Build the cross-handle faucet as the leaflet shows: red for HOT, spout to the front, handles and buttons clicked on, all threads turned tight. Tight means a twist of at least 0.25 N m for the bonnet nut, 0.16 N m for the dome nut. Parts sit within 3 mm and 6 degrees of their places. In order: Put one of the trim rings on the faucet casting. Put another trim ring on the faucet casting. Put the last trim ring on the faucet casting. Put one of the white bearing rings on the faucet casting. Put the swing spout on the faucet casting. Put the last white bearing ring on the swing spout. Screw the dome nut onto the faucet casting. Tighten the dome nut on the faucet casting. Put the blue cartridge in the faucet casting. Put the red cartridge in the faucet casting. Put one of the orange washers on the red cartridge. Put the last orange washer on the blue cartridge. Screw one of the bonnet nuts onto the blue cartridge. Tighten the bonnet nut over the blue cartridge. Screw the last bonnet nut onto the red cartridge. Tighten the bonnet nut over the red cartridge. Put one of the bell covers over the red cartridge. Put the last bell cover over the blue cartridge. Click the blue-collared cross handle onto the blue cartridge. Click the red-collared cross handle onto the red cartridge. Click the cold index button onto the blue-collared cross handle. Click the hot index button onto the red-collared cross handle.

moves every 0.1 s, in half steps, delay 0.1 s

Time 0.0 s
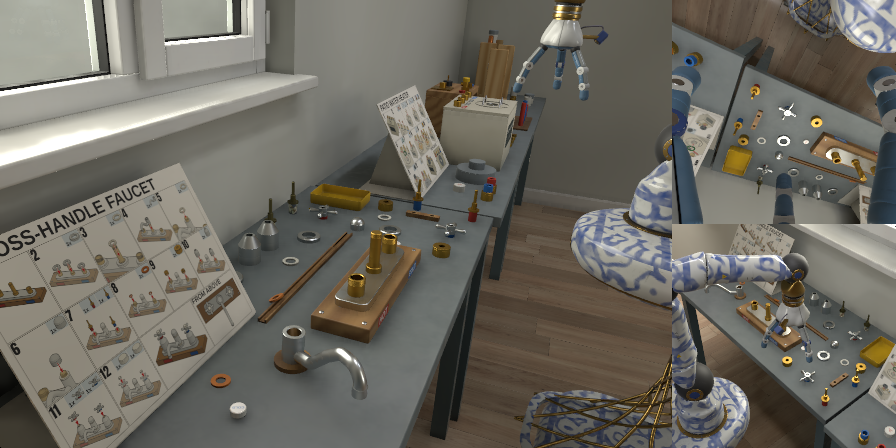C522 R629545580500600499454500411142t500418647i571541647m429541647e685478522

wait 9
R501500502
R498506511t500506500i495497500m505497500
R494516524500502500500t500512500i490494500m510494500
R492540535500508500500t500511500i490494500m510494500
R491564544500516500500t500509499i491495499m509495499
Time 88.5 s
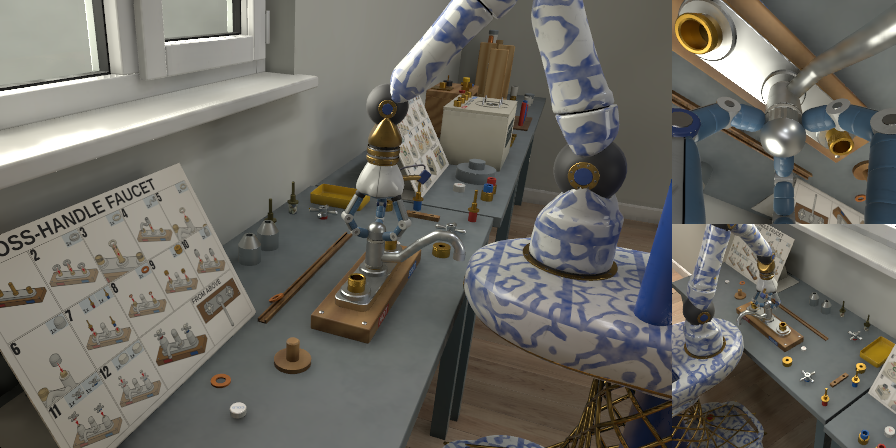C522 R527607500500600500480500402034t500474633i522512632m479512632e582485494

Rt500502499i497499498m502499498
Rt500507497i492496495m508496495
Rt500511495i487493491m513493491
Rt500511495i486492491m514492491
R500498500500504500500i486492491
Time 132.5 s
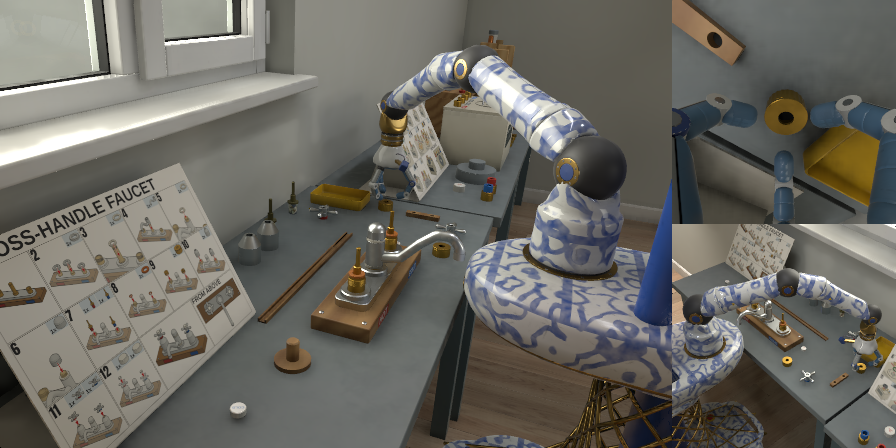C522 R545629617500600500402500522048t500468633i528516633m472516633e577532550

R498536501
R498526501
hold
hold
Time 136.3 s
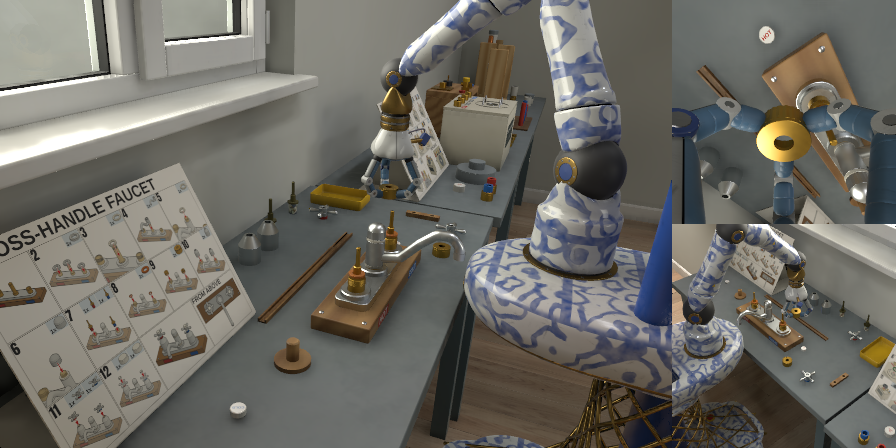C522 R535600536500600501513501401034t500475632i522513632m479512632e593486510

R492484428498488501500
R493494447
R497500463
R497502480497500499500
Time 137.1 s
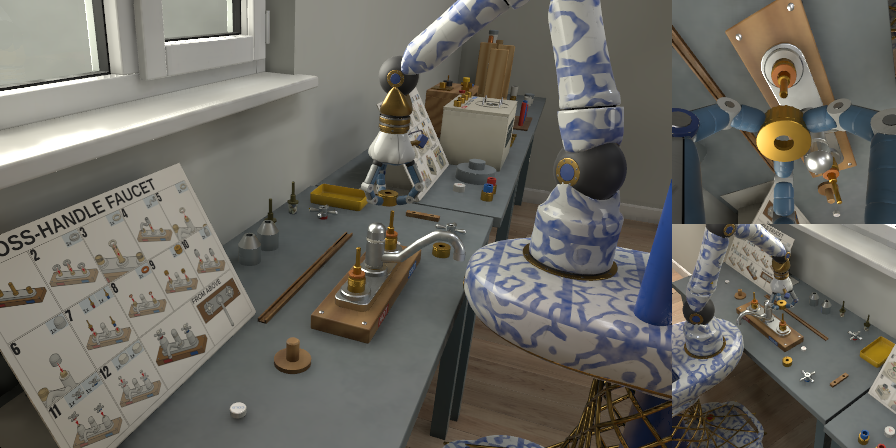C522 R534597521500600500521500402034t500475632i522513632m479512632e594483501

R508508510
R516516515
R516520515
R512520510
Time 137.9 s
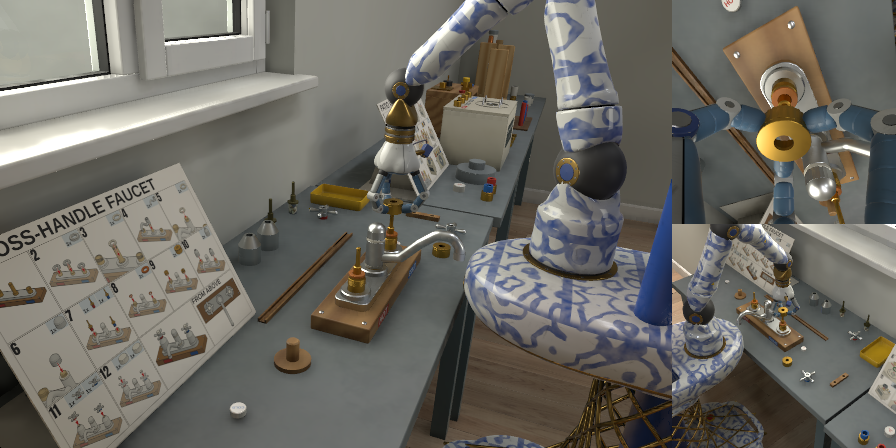C522 R537604524500600500521500402034t500475632i522513632m479512632e593484505

R499532498
R500542500
R500550500
R500550500
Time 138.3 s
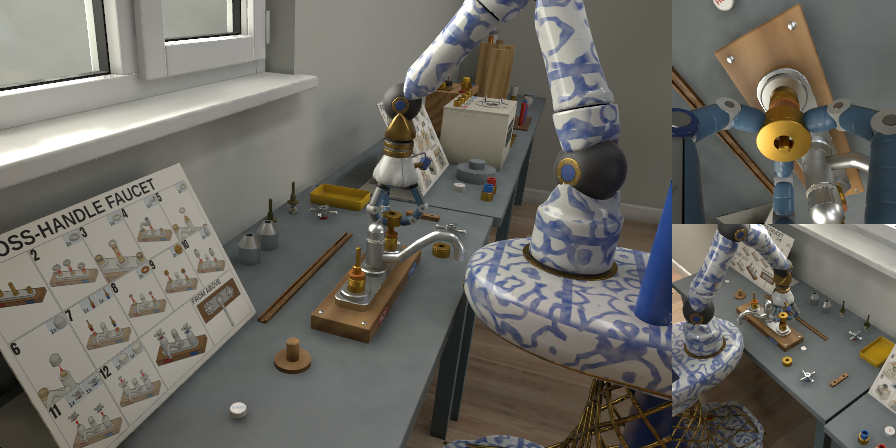C522 R537611524500600500521499402034t500475632i522513632m479512632e589487509

R500538500
R500526500
R500512500
hold
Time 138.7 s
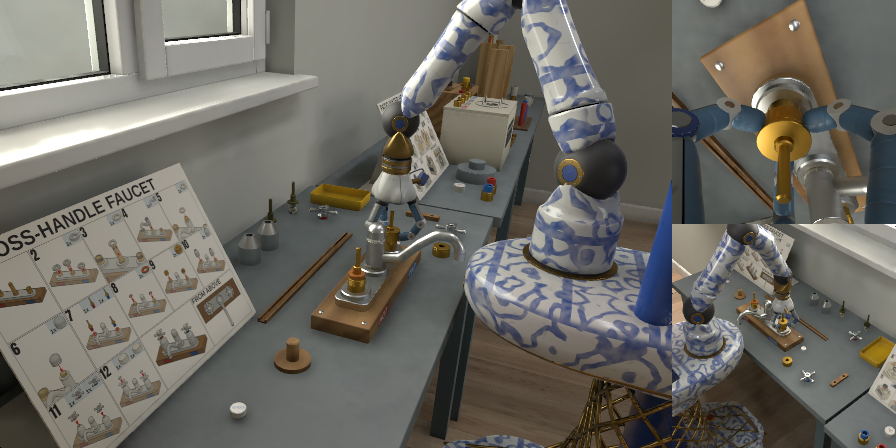C522 R537619524500600500521500402034t500475632i522513632m479512631e584490513

R501502502
hold
R501502502500504500500
R501500502500526500500
R501500502500554500500
R501500502501582502500
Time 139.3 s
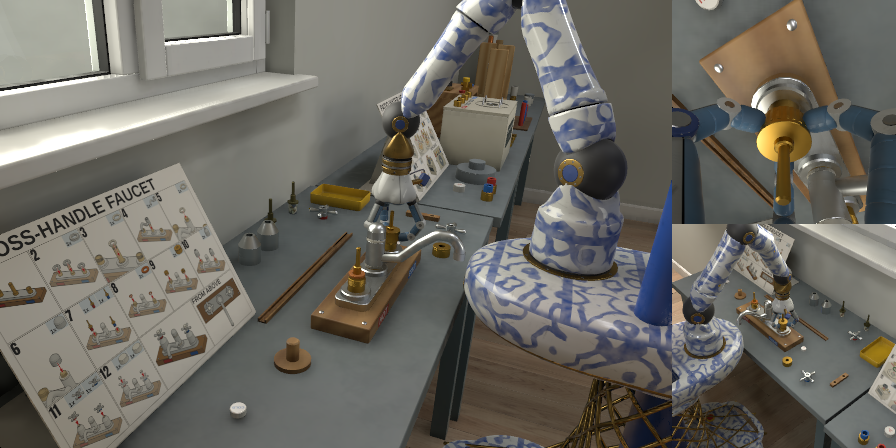C522 R537619524500600500518500402034t500475632i522513632m479512631e584490513

R500498500501602502500
R498498501500610500500
R498500501498614501500
R498500501499612503500
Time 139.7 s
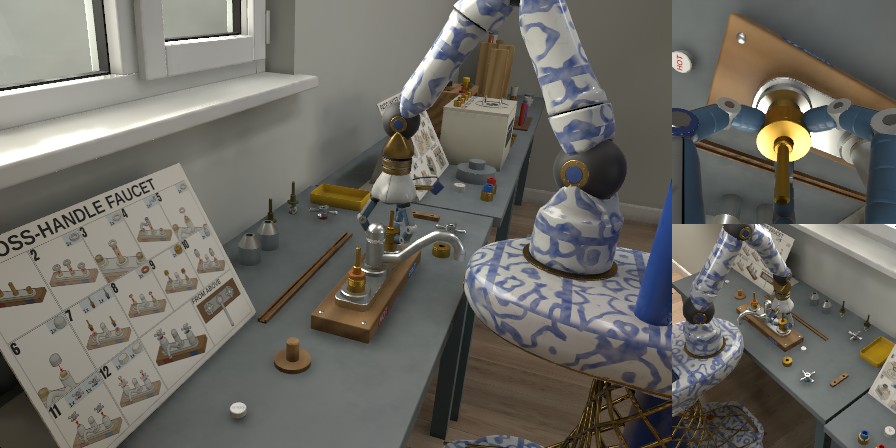C522 R537619524500600500448500415034t500475632i522513632m479512632e581489508

R498500501501612502500
R498500501500612500500
R498500501498612501500
R498500501499610503500
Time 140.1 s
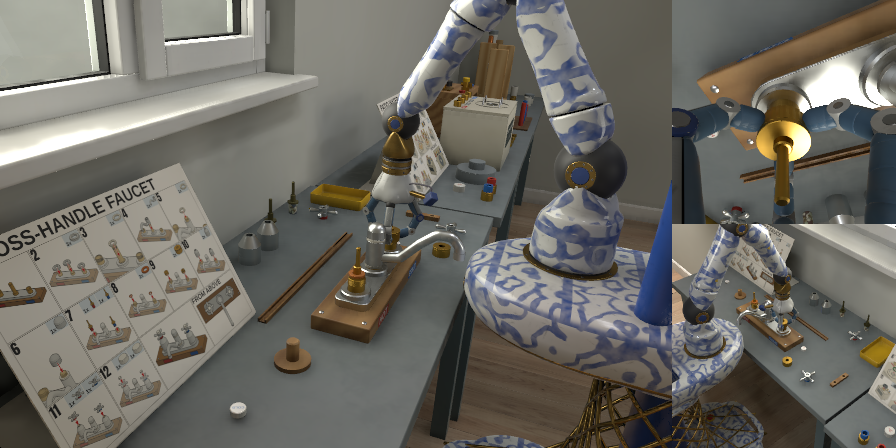C522 R537619524500600500404500471034t500474632i522512632m479512632e578489503

R498500501501610502500
R497500499500612500500
R497500499498612501500
R497500499499612503500
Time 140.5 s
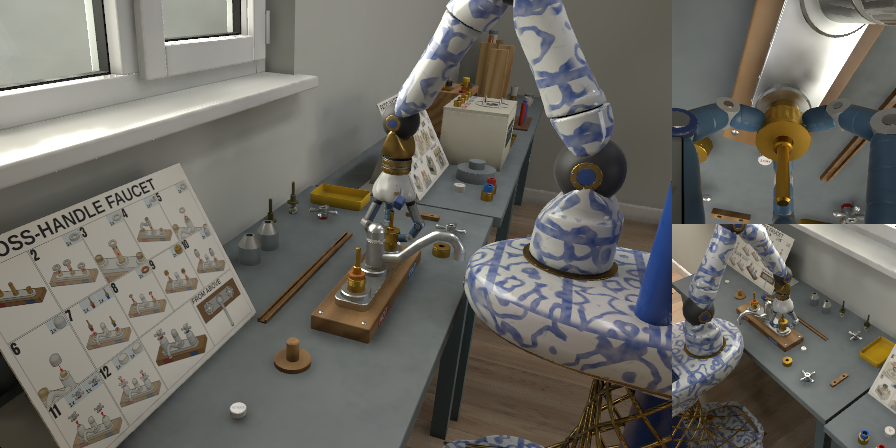C522 R537619524500600500419500559034t500474632i521512632m479511632e575489498

R497500499501612502500
R497500499500610500500t500510495m514495493
R497500499500610500500
R497500499500612500500
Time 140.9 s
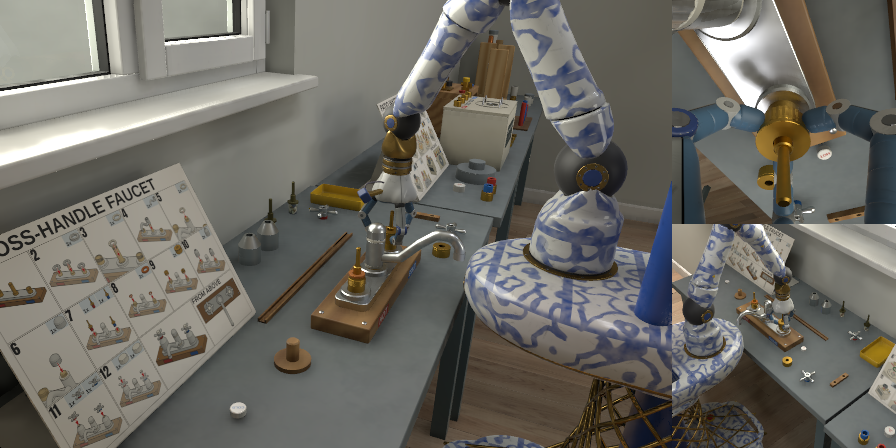C522 R537619524500600500488500599034t500474632i521513632m478512632e572489493

R497500499500612500500
R496500500499612503500
R496500500499612503500
R497500499500612500500
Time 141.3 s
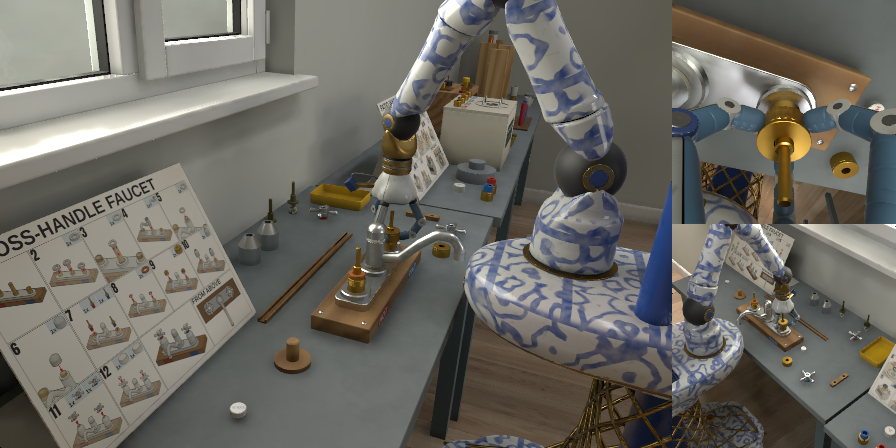C522 R537619524500600500556500583034t500475632i521513632m479512632e569490488

R497500499500610500500
R497500499500612500500
R497500499498608501500
R497500499498592501500
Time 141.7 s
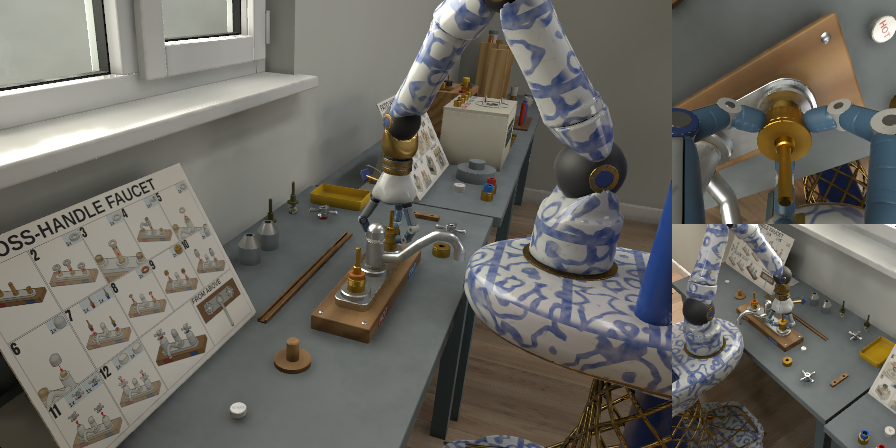C522 R537619524500600500600500505034t500475632i522513632m479513632e566492482

R497500499500570500500
R497500499500540500500m513492493
R497500499500514500500
hold
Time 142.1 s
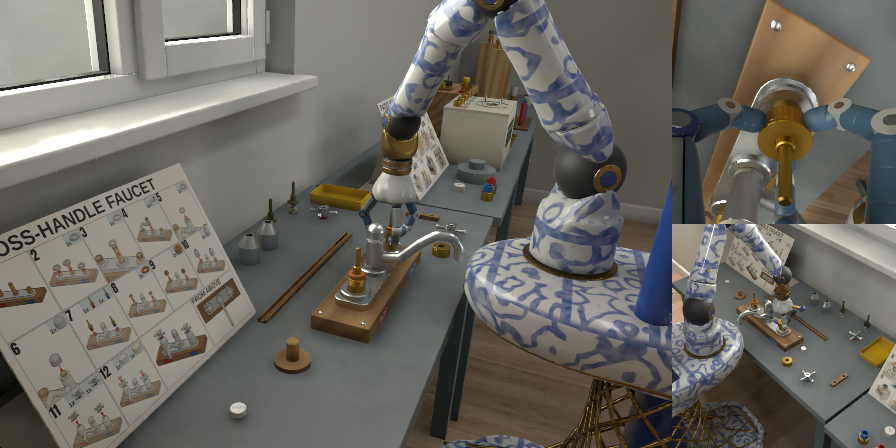C522 R537619524500600500589500454034t500475632i522513632m480513632e563494478

hold
R500500500500500500500
hold
hold
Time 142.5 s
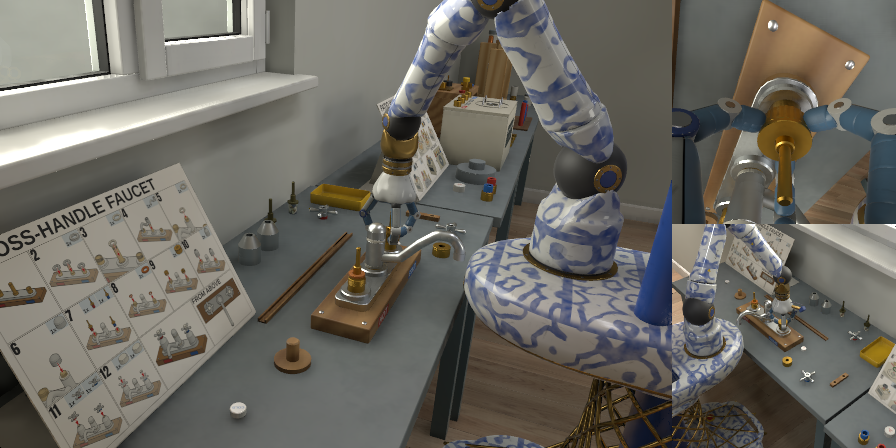C522 R537619524500600501588500453034t500475632i522513632m479513632e563494478

hold
R497500499500498500500t500507496i487493493m511493494
Rt500503499i494497498m505497498
R497500499500496500500t500499500i500499500m500500501
R497500499500492500500t500499500i501500500m499501500
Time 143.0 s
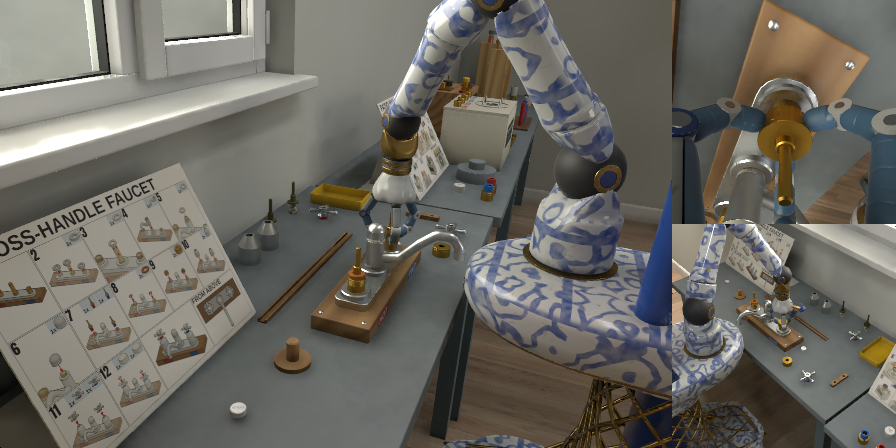C522 R537619524500600501589500454035t500475632i523514633m479513632e563494478

R500500500500474500500t500498500i501500500m499501500
R500500500500450500500t500498500i501500500m498501500
R500500500500422500500t500496500i503501500m497502500
R501500502500402500500i503501499m497502499
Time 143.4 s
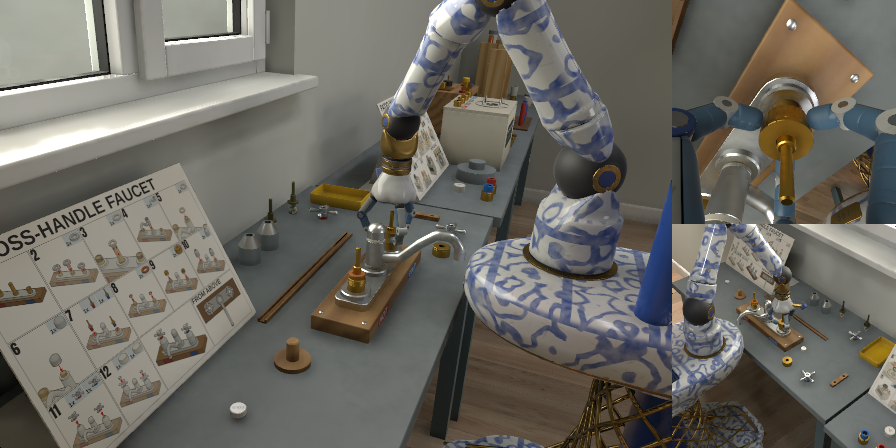C522 R537619524500600500598500479040t500472632i525515633m477514633e564493479

R501500502500392500500
R501500502500390500500m498500500
R500500500502392499500
R499498503502392499500
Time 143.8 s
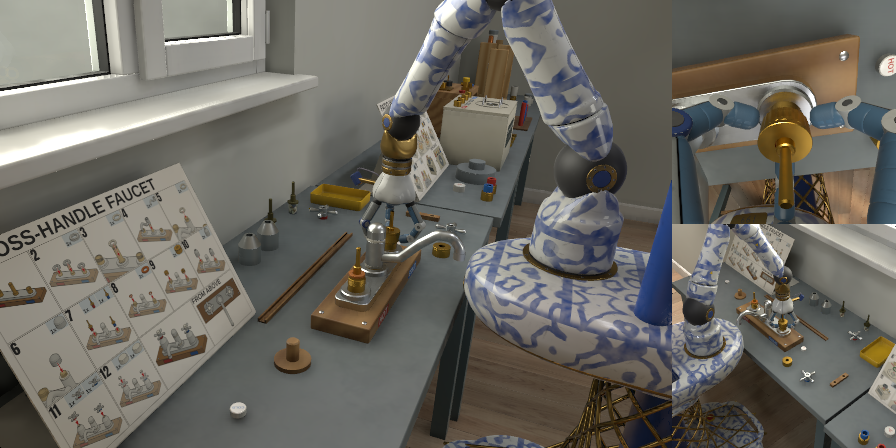C522 R537619524500600500584500554046t500470632i527516632m474515632e567491485

R501498502500392500500i499500500
R500500500500392500500
R500500500500390500500
R500500500500390500500
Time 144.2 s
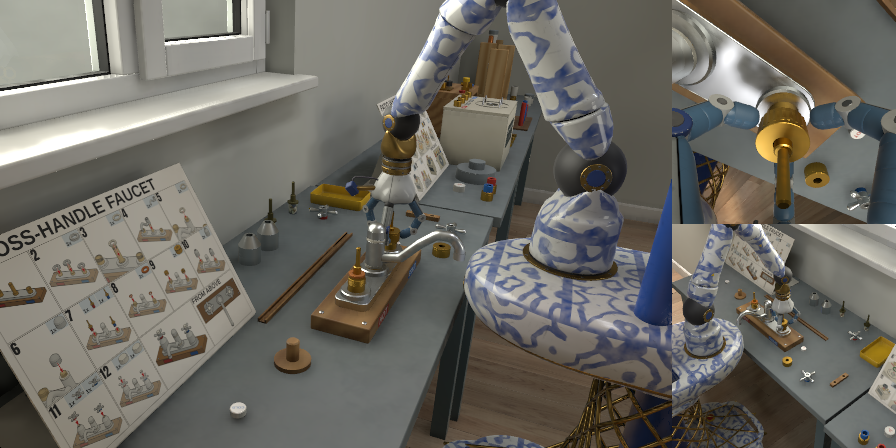C522 R537619524500600500519500598045t500469632i527516632m474515632e571490491

R500500500500392500500
R500500500502392499500
R498498501502390499500
R498498501500390500500
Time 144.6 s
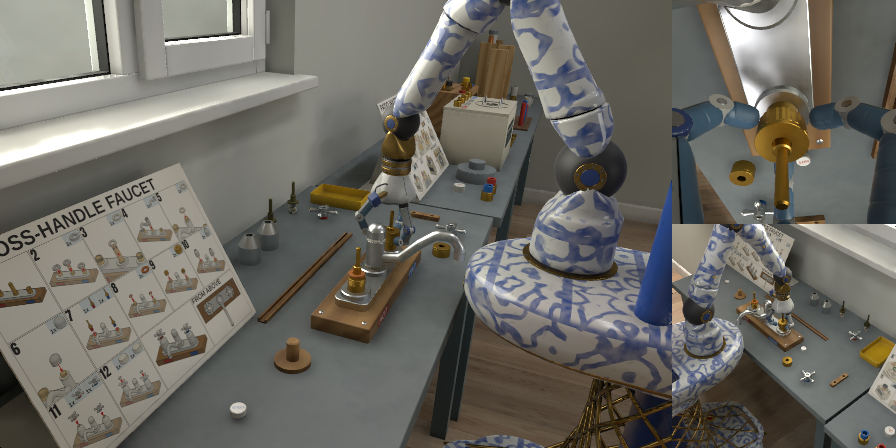C522 R537619524500600500442499582045t500469632i526516632m474515632e574489496

R500500500499392498500
R500500500501392497500
R500500500502392499500
R502500499500390500500
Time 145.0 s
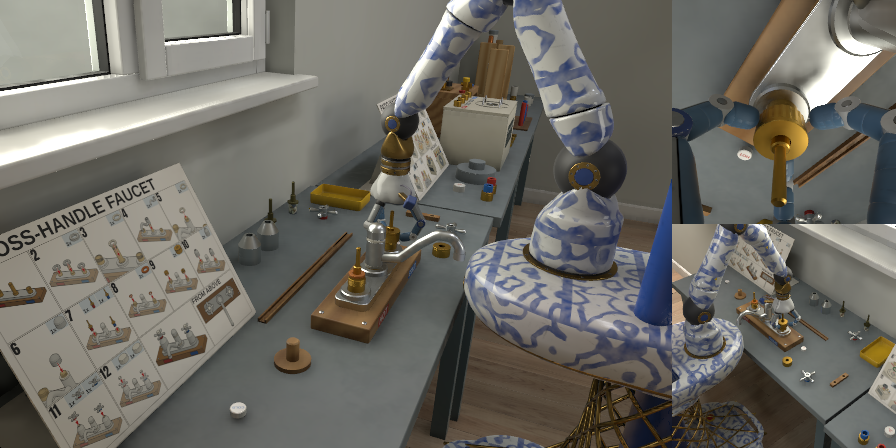C522 R536619524500600500401500515045t500469632i526516632m474515632e576489500

R502500499499392498500
R500500500499390498500
R500500500500390500500
R502500499500394500500
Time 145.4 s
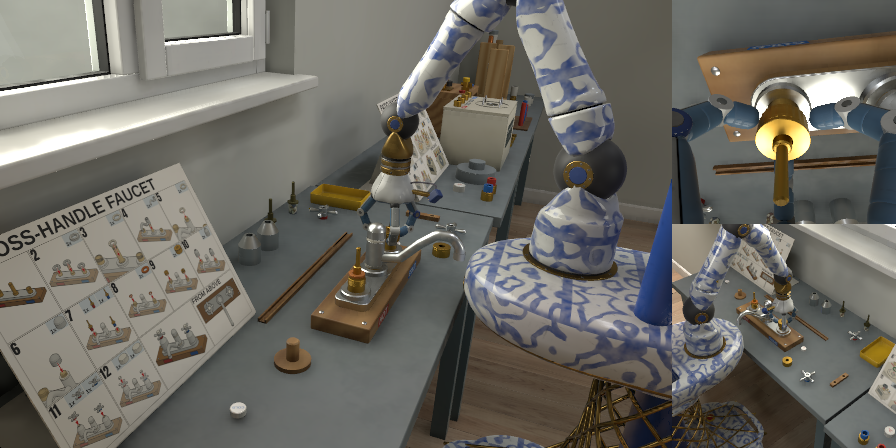C522 R537619524500600500415500447045t500469632i526516632m474515632e579489505

R502500499502410499500
R500500500502432499500
R500500500500462500500
hold
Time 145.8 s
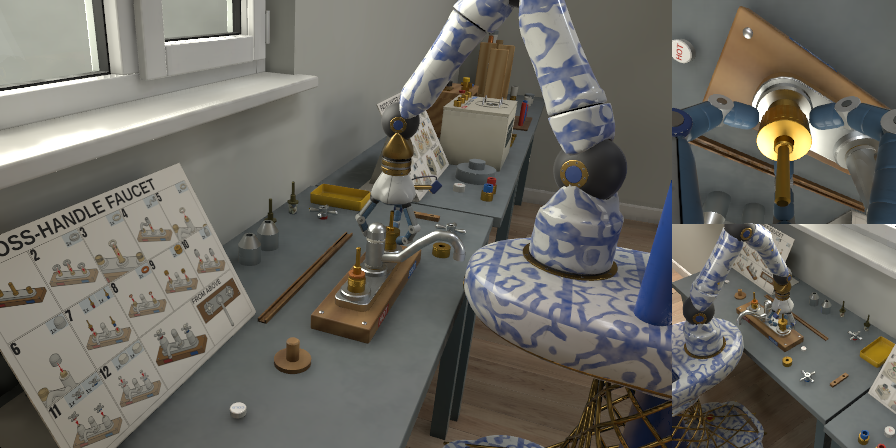C522 R537619524500600500469500405045t500469632i526516632m474515632e581490509

hold
R500500500500500500500
hold
Rt500501500i498498500m502499500
Rt500503500i497497500m504498500
Ri496497500
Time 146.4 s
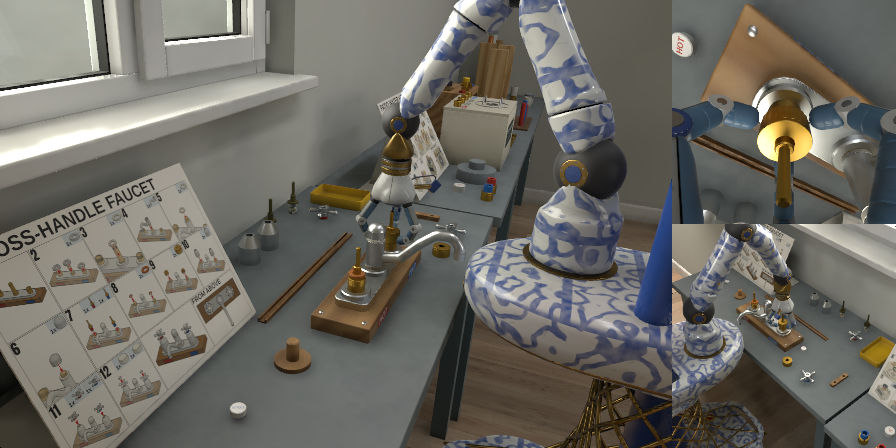C522 R537619524500600500472500404045t500469632i526516632m474515632e582490510

Rt500505500i496498500m504498500
Rt500505500i501501500m504498500
Rt500499500i499500500m501500500
Rt500504498i491495496m507496496
Rt500509495i485491492m513492492
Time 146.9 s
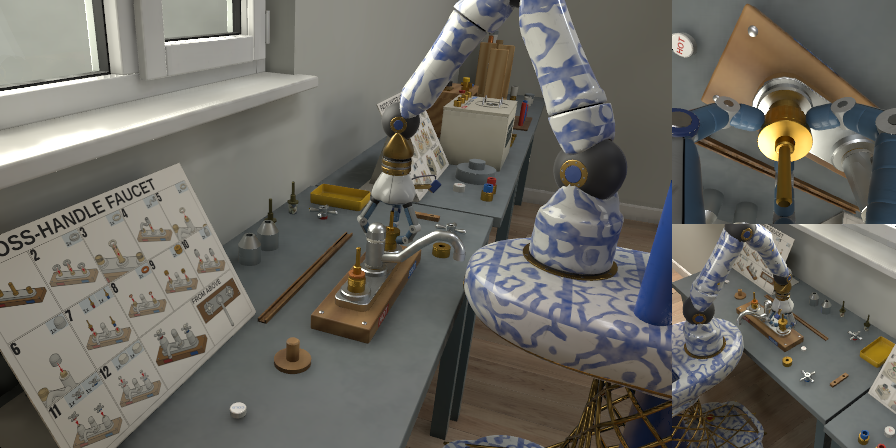C522 R537619524500600500471500404038t500474633i524514633m478513633e582490510

R500500500500504500500t500510495m513492492
R500498500500528500500i487492492
R500498500500556500500
R500498500500586500500
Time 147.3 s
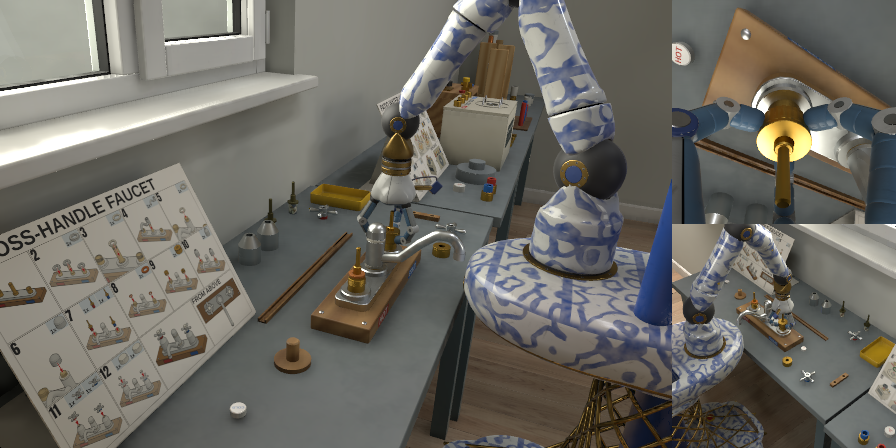C522 R537619524500600500459500409035t500474632i523513632m479512632e581490509

R500498500499606503500t500510494i484492490m513492491
R498498501499614503500t500512494i483491489m515491490
R498498501498616501500t500513493i481490487m517490488
R497498499500618500500
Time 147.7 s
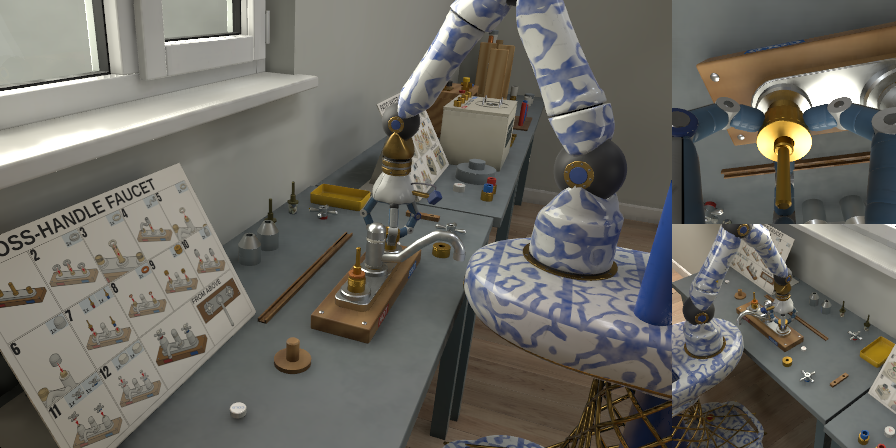C522 R537619524500600500407500464035t500474632i523512632m480512632e579489505

R497498499500616500500
R497498499501618502500
R497498499501616502500
R497498499499618503500
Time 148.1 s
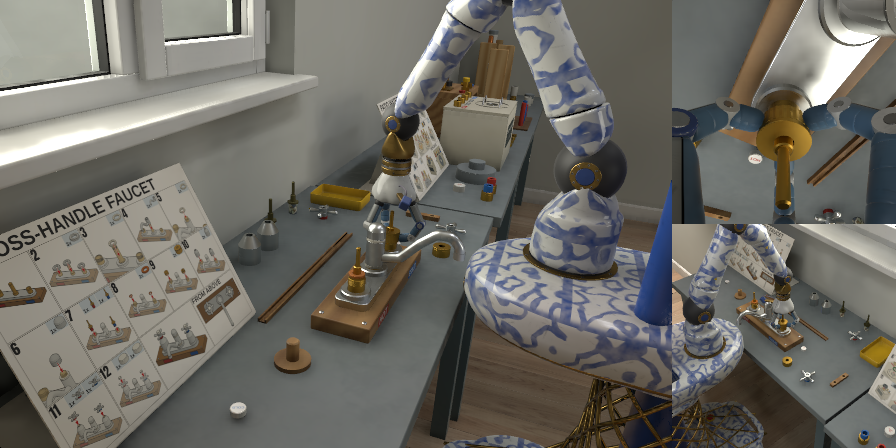C522 R537619524500600500412500547035t500474632i523512632m480512632e576489500

R496498500499618503500
R496498500501616502500
R496498500501616502500
R496498500501616502500
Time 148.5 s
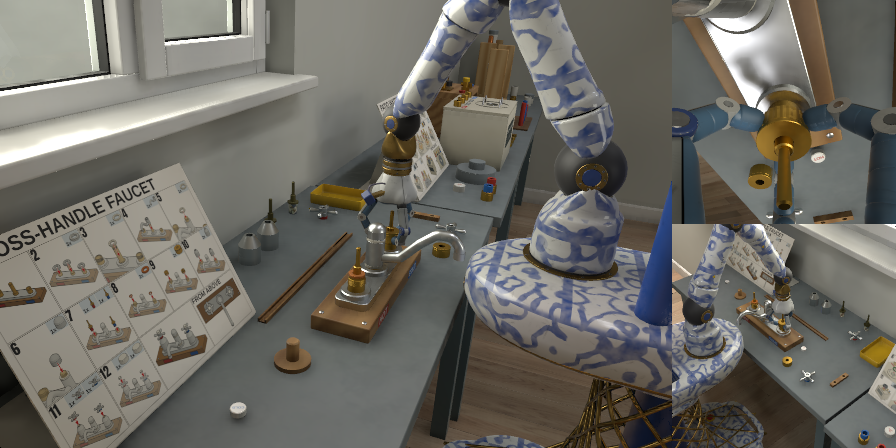C522 R537619524500600500478500598035t500474632i522512632m479512632e573489495

R496498500500618500500
R496498500498616501500
R496498500501616502500
R496498500501616502500
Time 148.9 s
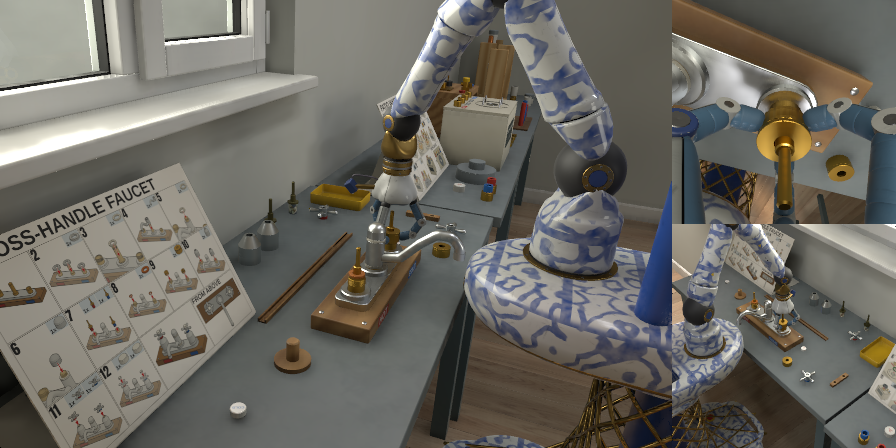C522 R538619524500600499560500580035t500474632i522513632m479513632e569490489

R496498500500618500500
R496498500500618500500
R497498499500616500500
R497498499500616500500
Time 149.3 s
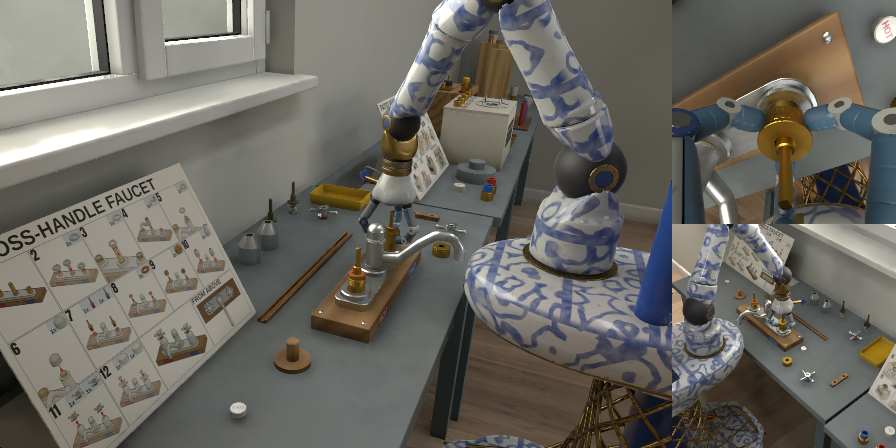C522 R537620524500600500600500507035t500475632i523513632m480513632e566492483

R497498499498614501500i480490487m516488488
R497498499498596501500
R497498499500574500500
R497498499500542500500
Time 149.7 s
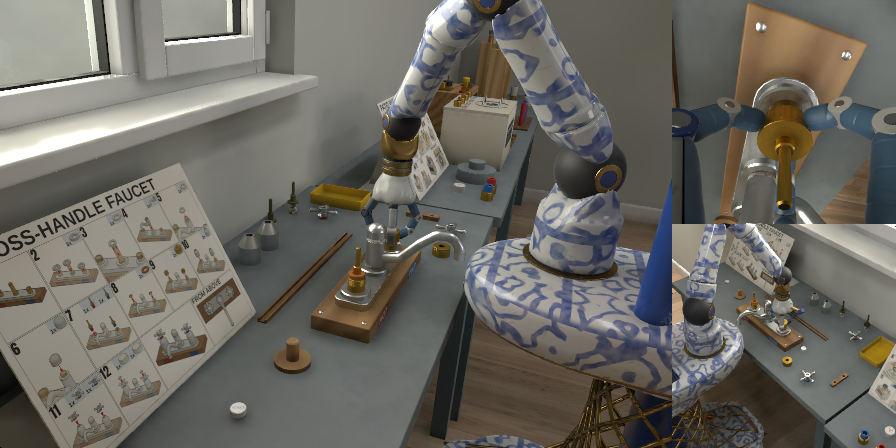C522 R537620524500600500577500436034t500475632i523512632m480513632e562494477

hold
hold
R500500500500500500500
hold
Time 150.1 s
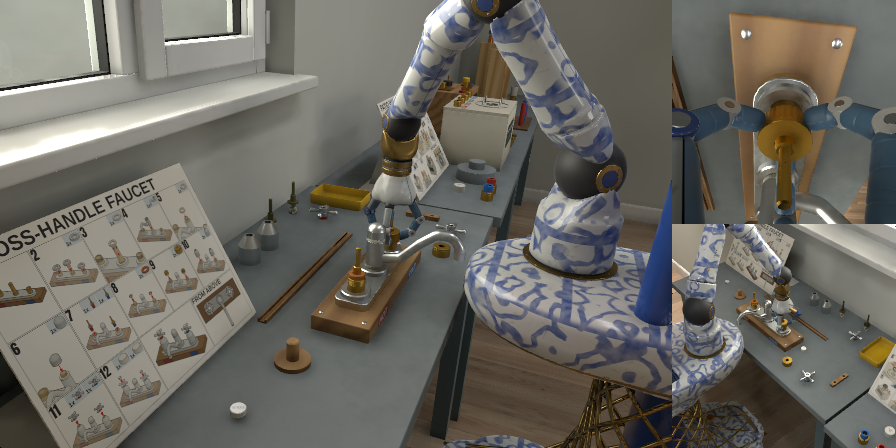C522 R537620524500600500568500427034t500475632i523512632m480513632e560495475

hold
hold
R500500500500500500500
Rt500513492i480492487m515488488
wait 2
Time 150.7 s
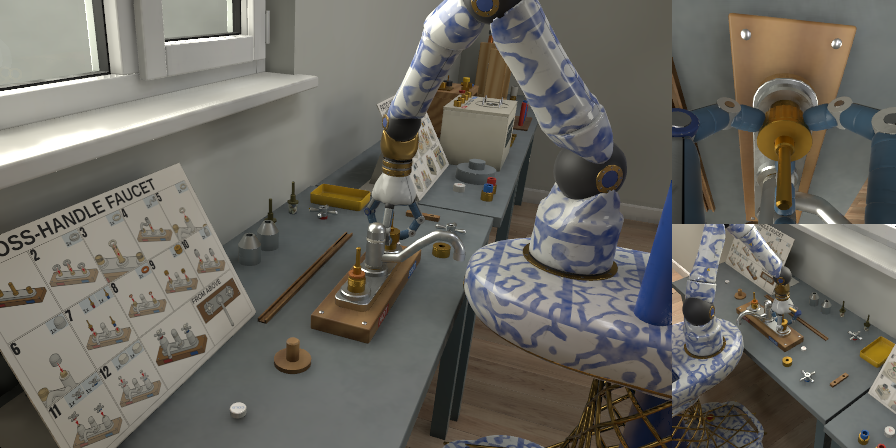C522 R537620524500600501568501427034t500475632i523512632m480513632e560495475

Rt500512493i481492488m515488489
R499500498500498500500t500506497i490496496m508494496
R499498498500496500500t500499500i500499500m501500500
Ri501500500m499501500
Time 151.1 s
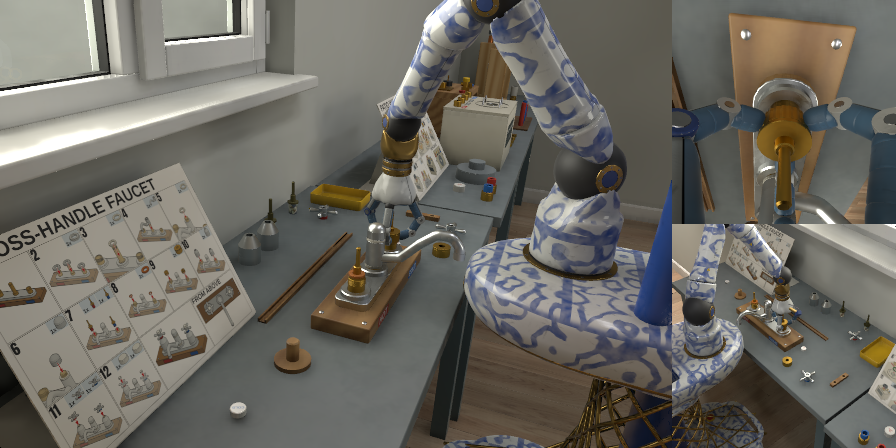C522 R537620524500600500568500427035t500474632i523513632m480513632e560495475

R497498499500494500500t500499500i501501500m499501500
R500500500500472500500t500498499i501501499m498501499
R500500500500446500500t500497499i502501499m497502499
R501500502500418500500t500496500m497502500
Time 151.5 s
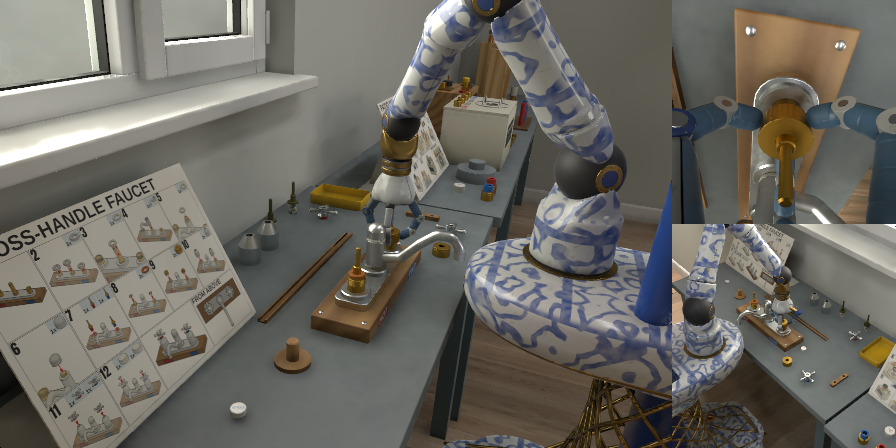C522 R537619524500600500575500434039t500472632i525514633m478514632e561495475

R501500502500398500500t500498500i502501499
R501498502502388499500i500501500m498501500
R501498502502384499500m498500501
R501500502502384499500t500500501
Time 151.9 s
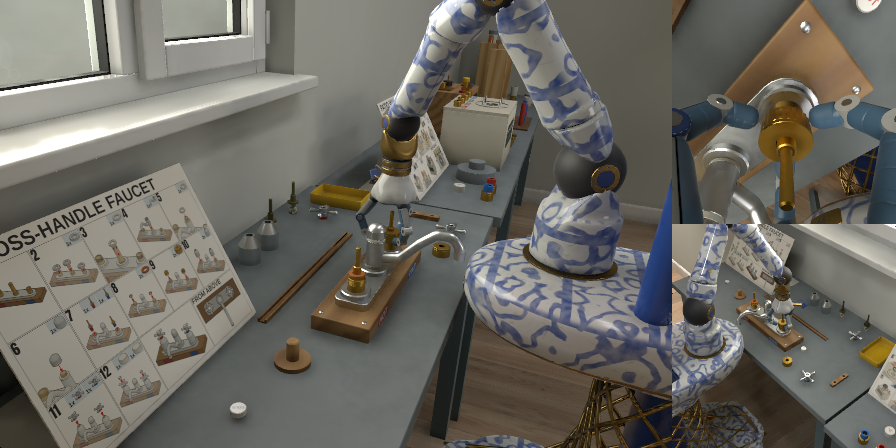C522 R537619524500600500600500498045t500469632i527515632m475516632e565492481

R501500502500384500500i500500501
R500498500500384500500
R498498501500384500500
R501500502500386500500
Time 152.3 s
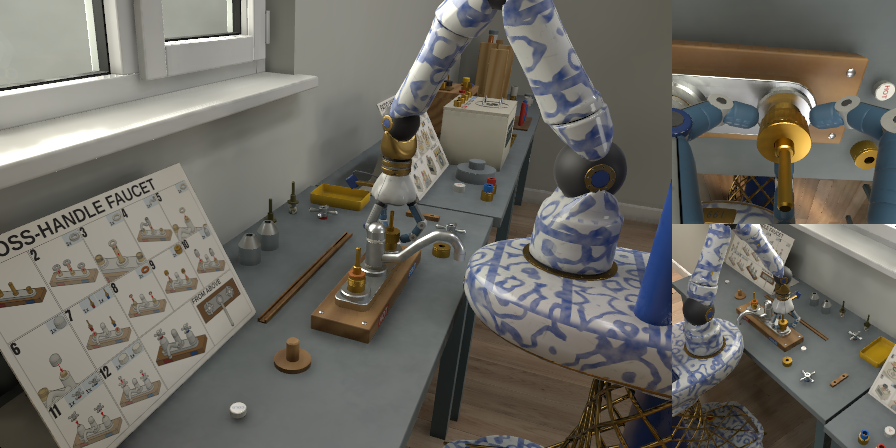C522 R537619524500600500567500574046t500469633i527516633m474515633e569490488

R499500503500386500500
R500500500502386499500
R500500500502384499500
R500500500500384500500
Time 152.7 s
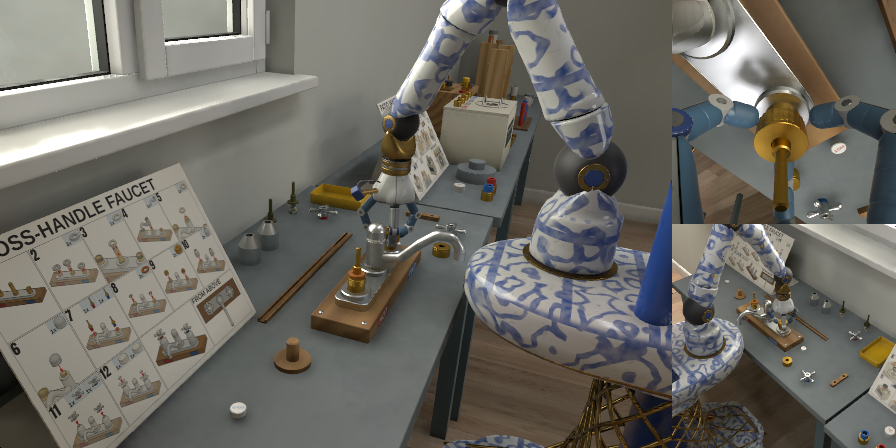C522 R537619524500600500489500599046t500469633i527516633m474515633e572489493

R498498501499384498500
R500498500499386498500
R500500500500386500500
R500500500500386500500
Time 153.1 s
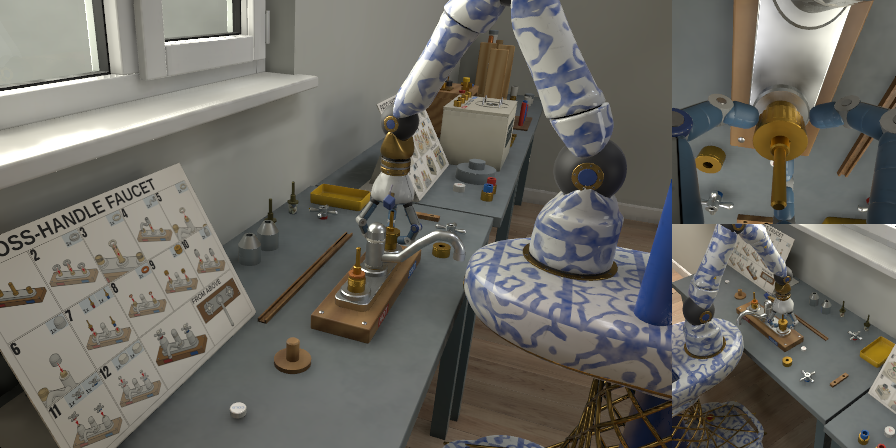C522 R537619524500600500418500557046t500469633i527516633m474515633e575489498

R500500500502384499500
R502500499502384499500
R502500499500384500500
R500500500499386498500
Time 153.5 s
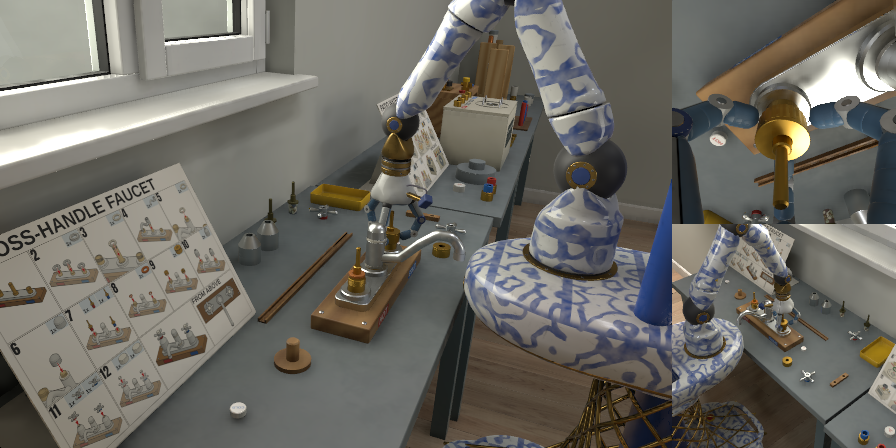C522 R537619524500600500401500486046t500469633i527516633m474515633e578489503

R500500500501390497500
R502500499502406499500
R502500499500426500500
R500500500500458500500
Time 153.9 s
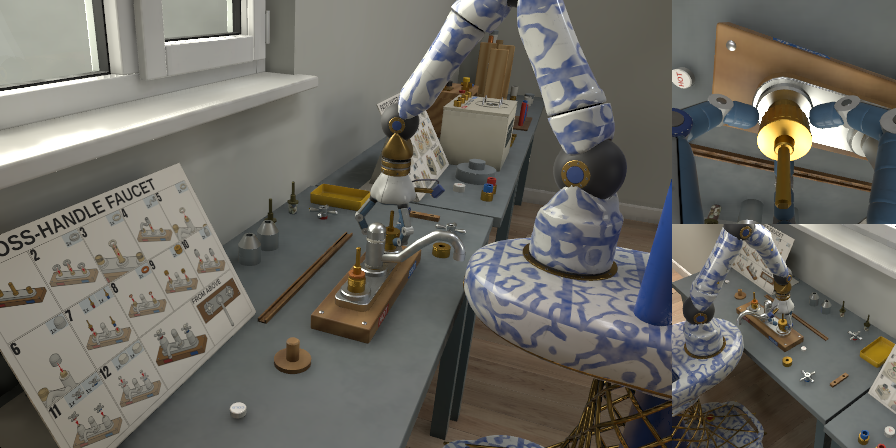C522 R537619524500600500449500414046t500469633i527516633m474515633e581490508

hold
hold
Rt500501500i497499500m502498500
Rt500504500i496497500m504497500
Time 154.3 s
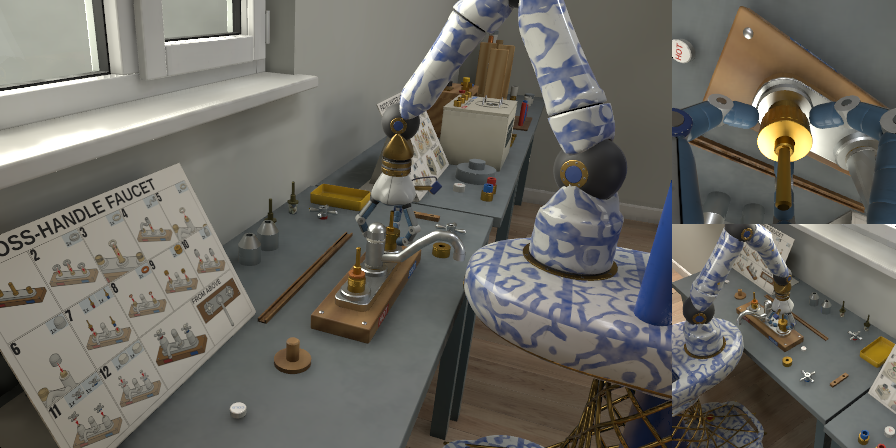C522 R537619524500600500466500406046t500469633i527516633m474515633e581490509

Ri496497500m504497500
Rt500504500i496497500m505498500
Rt500505500i500500499m505498500
Rt500500499i499500500m501500500
Rt500505497i491495495m507496495
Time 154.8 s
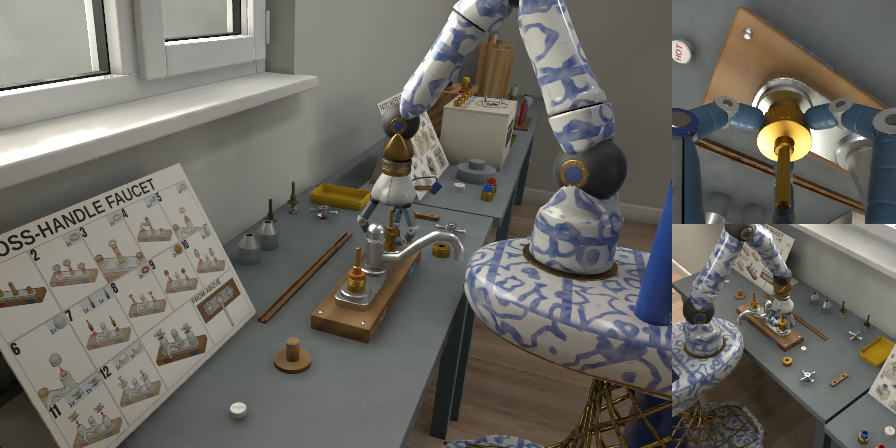C522 R537619524500600500466500406037t500474633i524514633m478513633e581490509

Rt500509495i485491491m513492491
R500500500500504500500t500510495i484491491m514492491
R500498500500526500500i486492492
R500498500500556500500
R500498500498586501500
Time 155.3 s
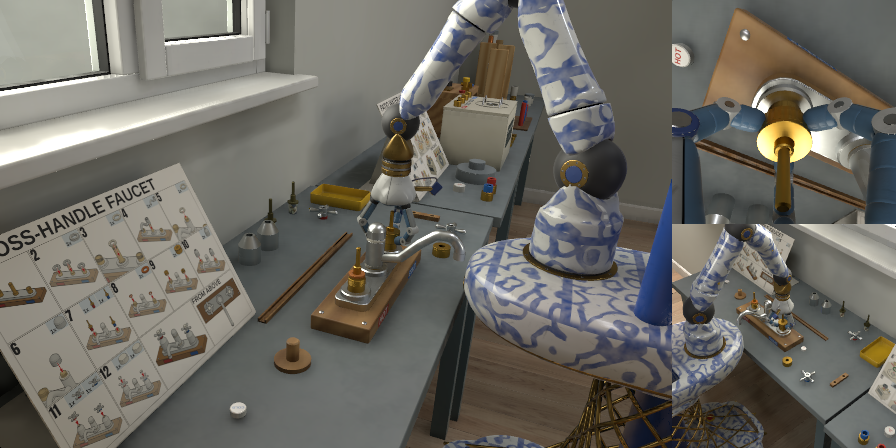C522 R537620524500600500463500407034t500475632i523513632m479512632e581490509

R500498500498606501500t500510494i484491490m514491490
R500498500498614501500t500512494i482490489m516490489
R497498499501616502500t500513493i480489487m518489488
R497498499501616502500i480490487
